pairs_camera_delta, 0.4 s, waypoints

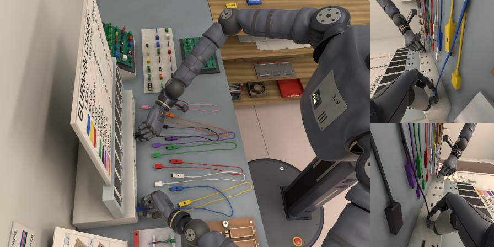R -172 47 1086, -82 46 35, 16 77 -62, 3, tips 15 34 125, 16 58 126, 6 45 63, -10 43 56, -22 42 51. L -140 275 945, -86 31 40, 12 89 -44, 2, tips 15 -35 125, 19 -59 126, 7 -45 63, -10 -43 56, -22 -42 51. Base. Camera 992, 2 -53 -85

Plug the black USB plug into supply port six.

R: position x=+3 y=-1 z=-1 grip=+4 thumb thumb_x=+1 thumb_y=-3 thumb_z=+0 index index_x=+0 index_y=+3 index_z=+0 middle middle_x=+0 middle_y=+0 middle_z=+1 ring ring_x=+0 ring_y=+0 ring_z=+0 little little_x=+0 little_y=+0 little_z=+1 | L: position x=+4 y=+0 z=+0 rotation rx=-0.1 ry=-0.1 rz=-0.1 grip=+4 thumb thumb_x=+0 thumb_y=+3 thumb_z=+0 index index_x=+0 index_y=-3 index_z=+0 middle middle_x=+0 middle_y=+0 middle_z=+0 ring ring_x=+0 ring_y=+0 ring_z=+0 little little_x=+1 little_y=+1 little_z=+1 | base forward=+0 left=+0 turn_left=+0.0
